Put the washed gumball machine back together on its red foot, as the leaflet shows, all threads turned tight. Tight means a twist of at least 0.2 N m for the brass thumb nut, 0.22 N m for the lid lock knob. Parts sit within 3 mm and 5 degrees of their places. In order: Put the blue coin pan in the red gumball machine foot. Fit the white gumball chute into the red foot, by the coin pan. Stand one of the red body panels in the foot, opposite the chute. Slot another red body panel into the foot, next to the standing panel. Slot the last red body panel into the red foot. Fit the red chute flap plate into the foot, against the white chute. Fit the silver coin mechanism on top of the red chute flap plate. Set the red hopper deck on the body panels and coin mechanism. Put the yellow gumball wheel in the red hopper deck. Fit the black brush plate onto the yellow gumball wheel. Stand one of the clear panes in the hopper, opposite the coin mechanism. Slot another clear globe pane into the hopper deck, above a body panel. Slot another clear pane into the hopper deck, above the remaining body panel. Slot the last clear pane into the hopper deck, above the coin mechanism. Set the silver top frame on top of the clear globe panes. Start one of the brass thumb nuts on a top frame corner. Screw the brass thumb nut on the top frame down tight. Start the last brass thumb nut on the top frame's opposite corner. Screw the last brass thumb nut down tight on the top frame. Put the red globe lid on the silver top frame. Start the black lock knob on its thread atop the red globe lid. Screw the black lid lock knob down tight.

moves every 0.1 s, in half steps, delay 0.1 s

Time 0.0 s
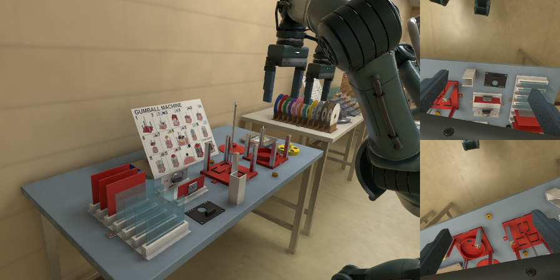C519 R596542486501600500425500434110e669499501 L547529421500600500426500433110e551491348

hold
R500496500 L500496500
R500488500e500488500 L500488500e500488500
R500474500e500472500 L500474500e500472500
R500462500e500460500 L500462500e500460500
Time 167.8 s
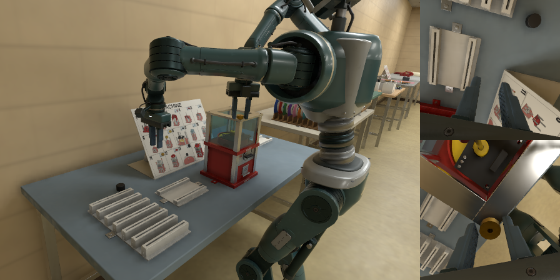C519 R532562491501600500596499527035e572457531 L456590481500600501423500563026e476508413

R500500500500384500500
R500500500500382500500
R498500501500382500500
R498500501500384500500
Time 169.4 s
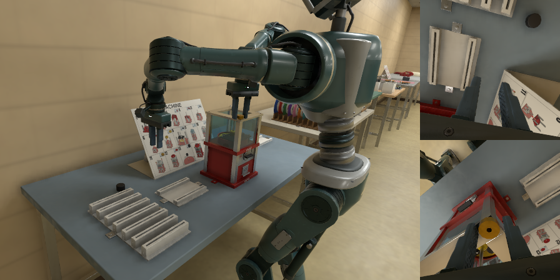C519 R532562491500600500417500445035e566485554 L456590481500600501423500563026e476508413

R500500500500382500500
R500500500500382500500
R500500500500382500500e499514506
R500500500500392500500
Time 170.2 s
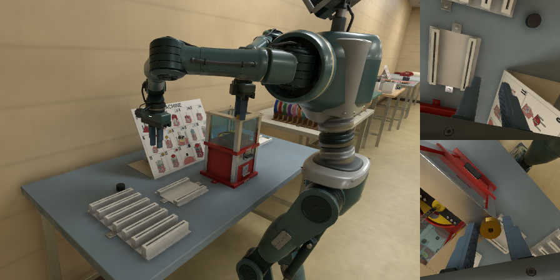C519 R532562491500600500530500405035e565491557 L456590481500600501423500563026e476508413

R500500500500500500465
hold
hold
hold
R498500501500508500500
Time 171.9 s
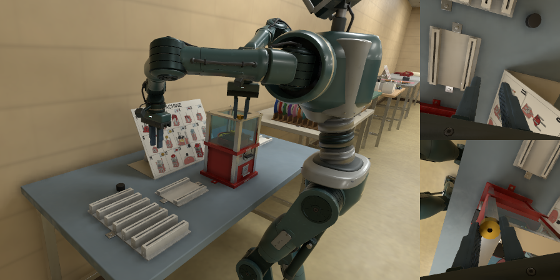C519 R532562491501600500402501520026e566481553 L456590481500600501423500563026e476508413

R497502500500618500500
R497502500500618500500
R497502500501616502500
R497502500501616502500e506464472
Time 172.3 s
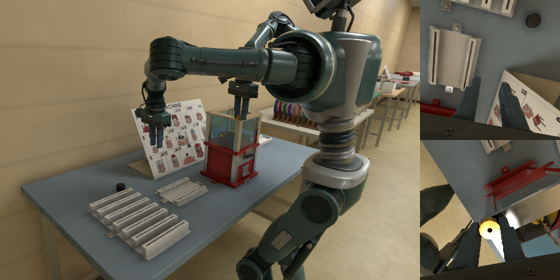C519 R532562491501600500452501588026e567475549 L456590481500600501423500563026e476508413

R497502500500618500500
R497502500500618500500
R497502500501618502500
R497502500501618502500
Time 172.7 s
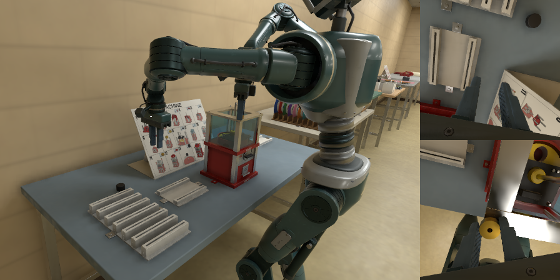C519 R532562491501600499535500594026e569467544 L456590481500600501423500563026e476508413

R497502500500618500500
R497502500500618500500e511462450
R497502500500618500500
R498502501503610500500
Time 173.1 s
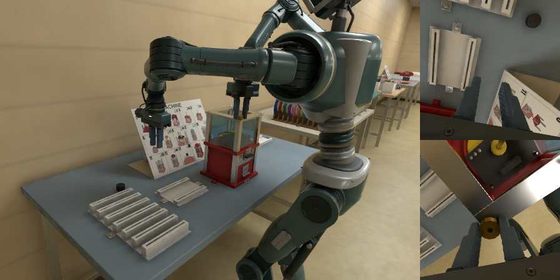C519 R532562491501600499594499534026e571460535 L456590481500600501423500563026e476508413

R498502501503568500500
R498502501500526500500
hold
hold
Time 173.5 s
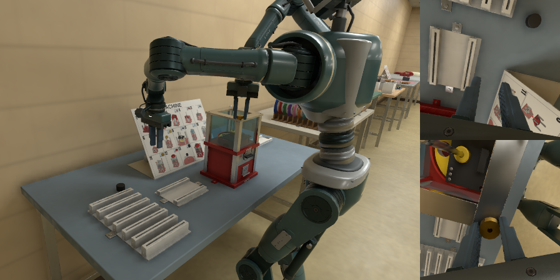C519 R532562491501600500598499482026e572455528 L456590481500600501423500563026e476508413

R500502500500498500510
hold
hold
hold
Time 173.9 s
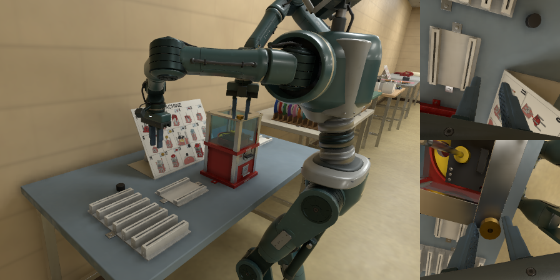C519 R532562491501600500598499482036e572455528 L456590481500600501423500563026e476508413

R500500500500492500500
R500500500500452500500
R500500500500408500500
R500500500500386500500
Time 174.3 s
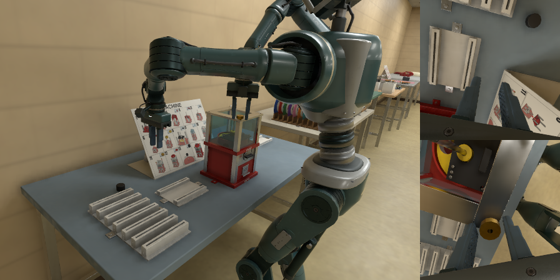C519 R532562491501600500600499496036e572456530 L456590481500600501423500563026e476508413

R500500500500382500500
R498500501500382500500
R498500501500382500500
R500500500500382500500
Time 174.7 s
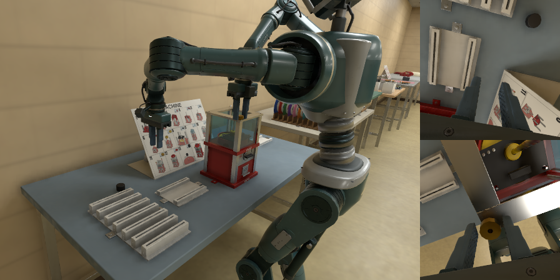C519 R532562491501600500568500573036e570464540 L456590481500600501423500563026e476508413

R500500500500382500500
R500500500500382500500
R500500500500382500500
R500500500500382500500e494528518
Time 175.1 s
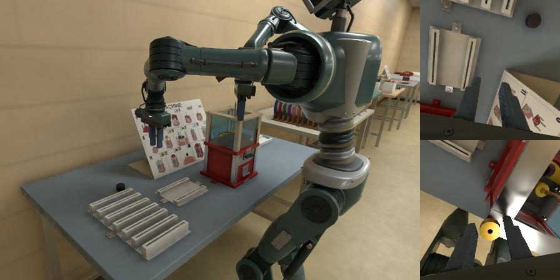C519 R532562491501600500488500599036e568472547 L456590481500600501423500563026e476508413

R500500500500382500500
R500500500500382500500
R501502502500382500500
R500500500500382500500
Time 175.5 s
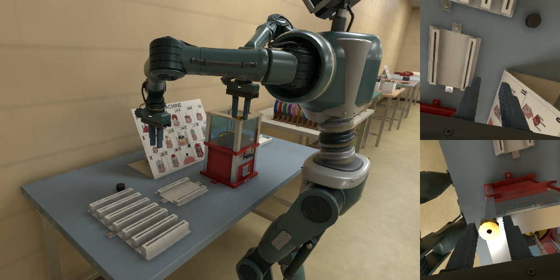C519 R532562491501600500417500555036e567478551 L456590481500600501423500563026e476508413

R500500500502382499500e496520508
R500500500502382499500
R500500500500382500500
R500500500500382500500
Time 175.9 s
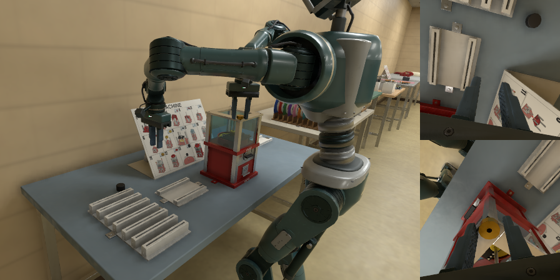C519 R532562491501600501404501472036e566484554 L456590481500600501423500563026e476508413

R500500500500382500500
R500500500502382499500e498518507
R500502500502382499500
R500500500500382500500
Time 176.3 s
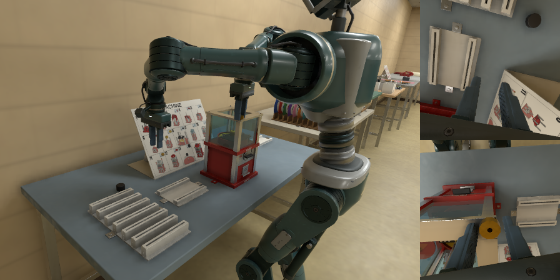C519 R532562491500600500460500409036e565489556 L456590481500600501423500563026e476508413

R500500500499390498500
R500500500500430500500
R499500498500472500500
R500500500
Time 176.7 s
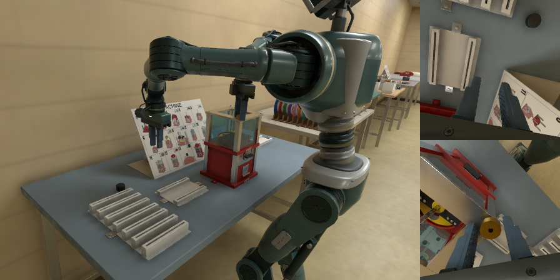C519 R532562491500600500531500405036e565493557 L456590481500600501423500563026e476508413

Re500492497
hold
hold
R500500500500500500464
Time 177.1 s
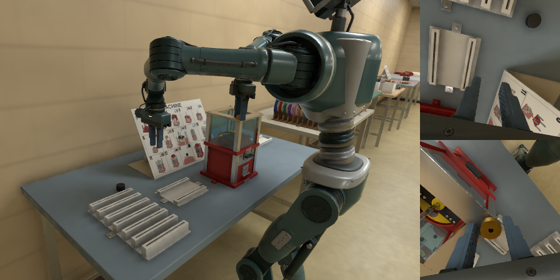C519 R532562491500600500533500406036e565492557 L456590481500600501423500563026e476508413

hold
hold
hold
R498500501500510500500
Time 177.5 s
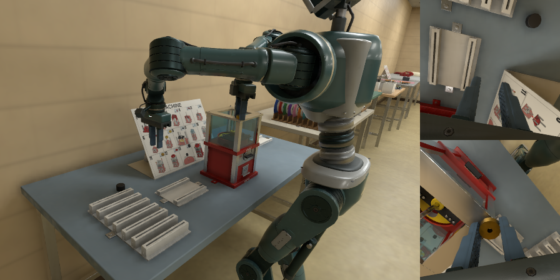C519 R532562491500600500533500406026e565492557 L456590481500600501423500563026e476508413

R498500501500550500500
R498500501500592500500
R498500501500614500500
R498500501501618502500e501478492
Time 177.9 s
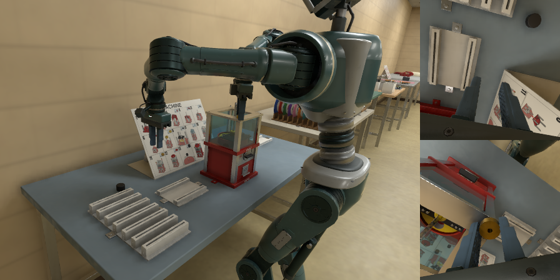C519 R532562491500600500499500400026e565491556 L456590481500600501423500563026e476508413

R498500501501618502500
R500500500500618500500
R500500500500620500500e502476490
R500500500500620500500
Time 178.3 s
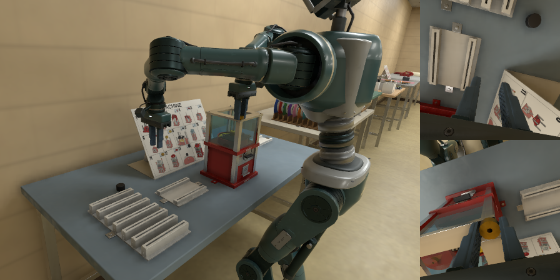C519 R532562491500600500423501436026e565487555 L456590481500600501423500563026e476508413

R500500500500618500500
R499500498500618500500e503474487
R499500498501618502500
R497502500501618502500
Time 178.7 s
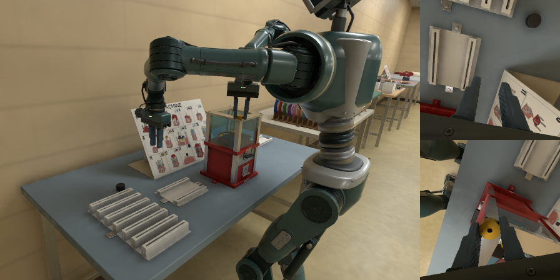C519 R532562491501600500402501517026e566482553 L456590481500600501423500563026e476508413

R497502500500618500500e504470483
R497502500500620500500
R497502500501620502500
R497502500501618502500
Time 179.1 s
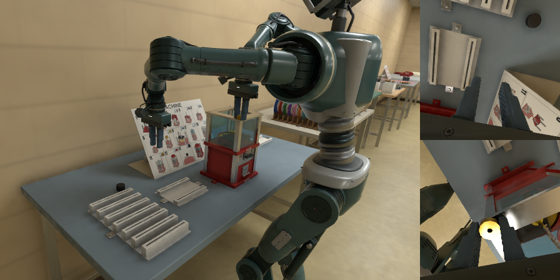C519 R532562491502600500450501587026e567475549 L456590481500600501423500563026e476508413

R497502500501618502500
R497502500501618502500
R497500500501618502500e509460464
R497500500501618502500
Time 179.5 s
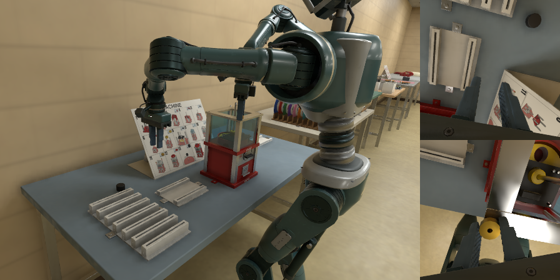C519 R532562491502600500534500594026e568469545 L456590481500600501423500563026e476508413

R497500500501618502500
R497500500501620502500
R499500498500620500500
R499500498500612500500
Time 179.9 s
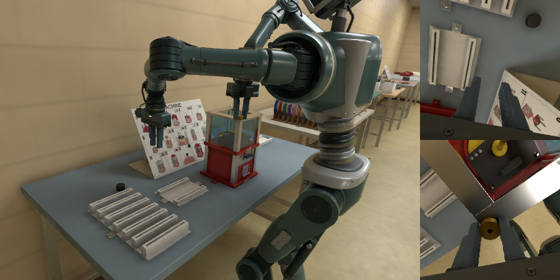C519 R532562491501600500594499535026e570461536 L456590481500600501423500563026e476508413

R500500500500572500500
hold
hold
hold
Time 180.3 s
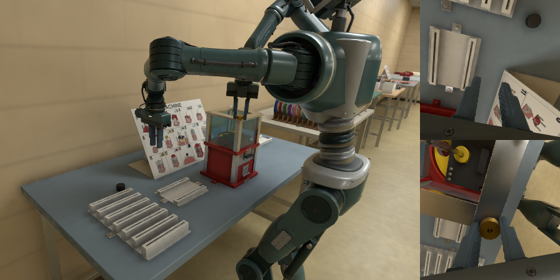C519 R532562491501600500598499483026e572457530 L456590481500600501423500563026e476508413

R498500501500500500510
hold
hold
hold
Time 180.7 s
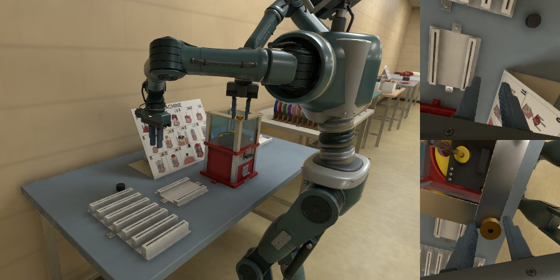C519 R532562491501600500598499482036e572457530 L456590481500600501423500563026e476508413

R502500499500478500500
R502500499500436500500
R500500500500406500500
R500500500500396500500
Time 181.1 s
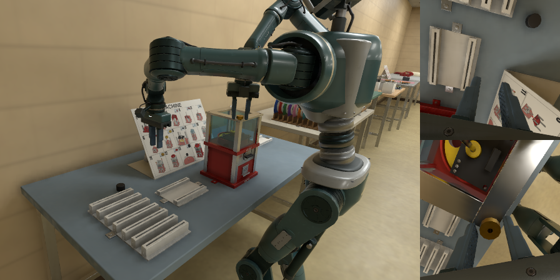C519 R532562491501600500599499513036e571458532 L456590481500600501423500563026e476508413

R500500500500396500500
R501500502500396500500
R500500500500396500500
R500500500500396500500
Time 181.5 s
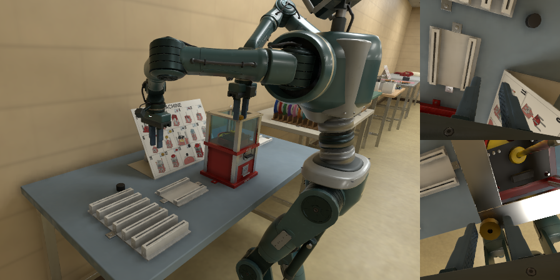C519 R532562491501600500562500578036e569465541 L456590481500600501423500563026e476508413

R500502500500394500500
R500502500500394500500
R500500500502396499500
R500500500502396499500e494524515
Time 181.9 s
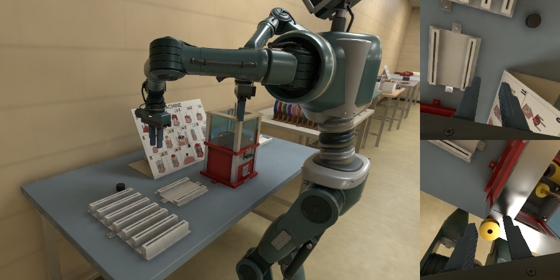C519 R532562491501600500490500599036e568472547 L456590481500600501423500563026e476508413

R500500500500396500500
R500500500500394500500
R500500503500418500500
R500500500499460498500
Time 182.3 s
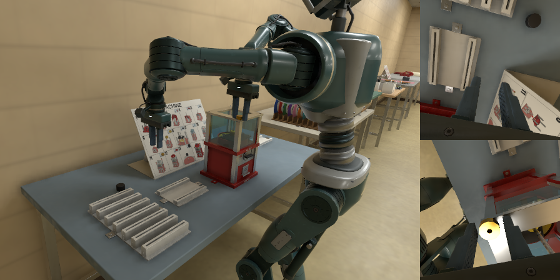C519 R532562491501600501424500565036e566478551 L456590481500600501423500563026e476508413

hold
R500500500500500500500
hold
R500500500500500500464
hold
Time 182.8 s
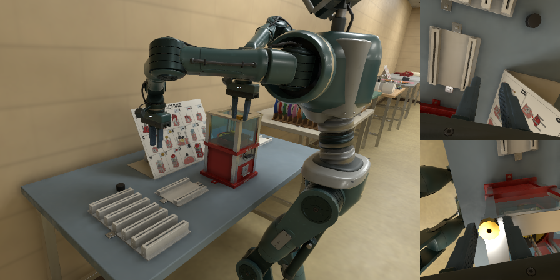C519 R532562491501600500418501557036e566479552 L456590481500600501423500563026e476508413

hold
hold
hold
hold
R498500501500522500500
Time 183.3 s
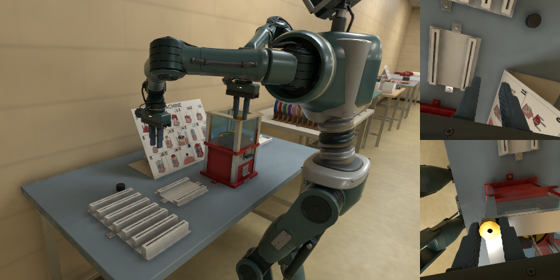C519 R532562491501600500418501557026e566479552 L456590481500600501423500563026e476508413

R498500501501562502500
R498500501501590502500e504472483
R498500501500600500500
R497500500500602500500
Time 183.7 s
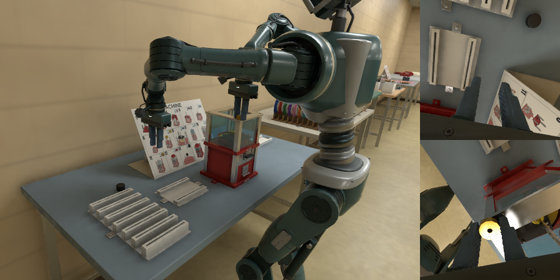C519 R532562491501600500452500588026e567477550 L456590481500600501423500563026e476508413

R498500501501602502500
R500500500501602502500e505466475
R501500502500600500500
R500500500500600500500
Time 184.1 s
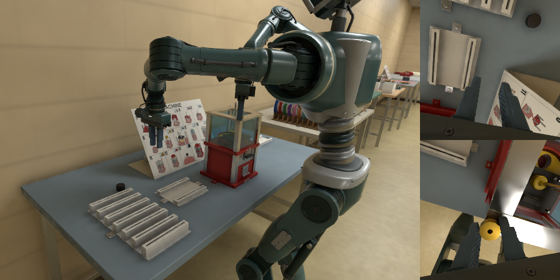C519 R532562491501600500524500597026e568471546 L456590481500600501423500563026e476508413

R500500500500600500500
R500500500500580500500
R500500500500540500500
R500500500500512500500
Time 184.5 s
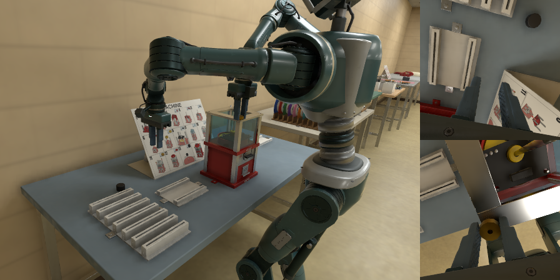C519 R532562491501600500575500566026e569465541 L456590481500600501423500563026e476508413

hold
hold
R500500500500500500520
hold
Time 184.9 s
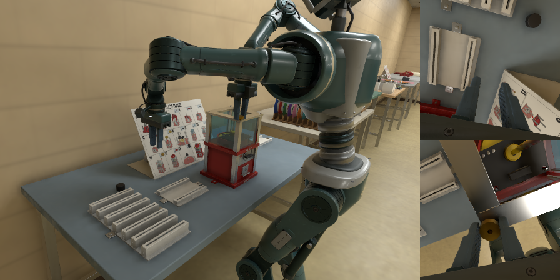C519 R532562491501600500576500564026e569465541 L456590481500600501423500563026e476508413

hold
hold
hold
hold
R497486505500498500500
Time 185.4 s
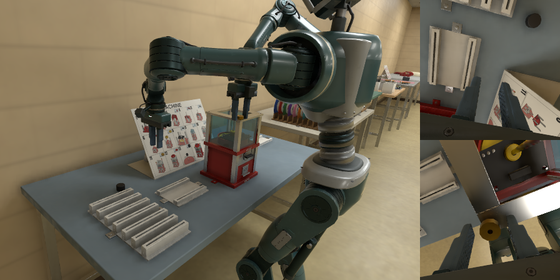C519 R532562491501600500576500564046e569465541 L456590481500600501423500563026e476508413

R487462516500492500500
R468454534496476501495
R446468560491456502500
R433486576488442502500
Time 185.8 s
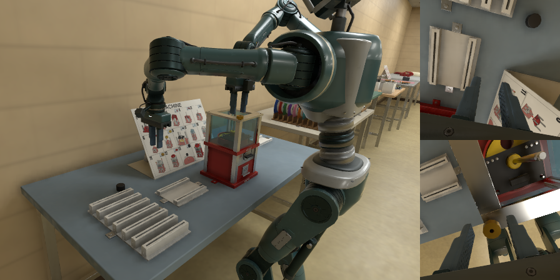C519 R529556495500600499571501570041e572465545 L456590481500600501423500563026e476508413

R433496579490438503500
R436498571491436505500
R441500564491436508500
R444500561489436509500
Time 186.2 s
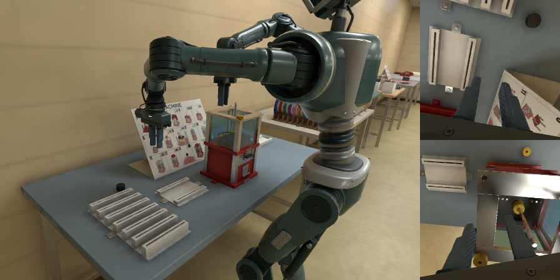C519 R515554510501600490534509594041e572477558 L456590481500600501423500563026e476508413

R446500560488436510500
R447504559489436512500
R449512558490436513500
R451522553490436513500
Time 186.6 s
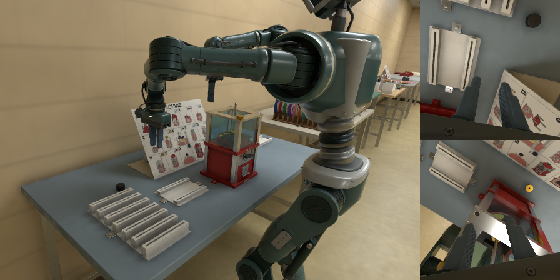C519 R503555523500598482488518598041e571488562 L456590481500600501423500563026e476508413

R454534548490438516500
R461550540490438519500
R470562533490438519500
R479572522490438519500
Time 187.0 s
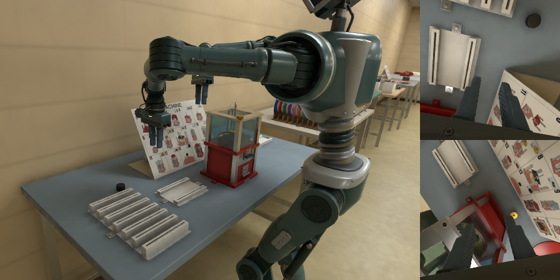C519 R493562534500596474444522580041e567500562 L456590481500600501423500563026e476508413

R485580513489438522500
R491588505491440523500
R496592501491440523500
R500600500491440523500
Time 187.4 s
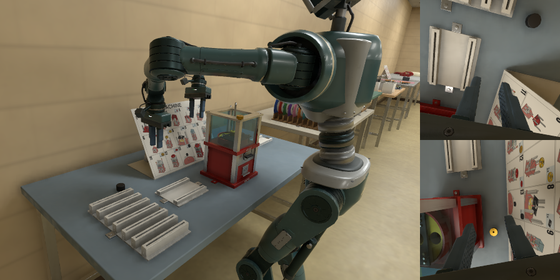C519 R490579537500594466412516545041e564514559 L456590481500600501423500563026e476508413

R507610502490442526500
R525612511492456522500
R546604524495476512500
R562590534499490506500
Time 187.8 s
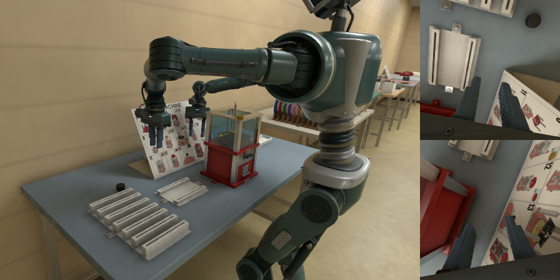C519 R492601537499591458400502506041e565529555 L456590481500600501423500563026e476508413

R567576538501498502500e551526546
R564558533
R551542528
R532528517
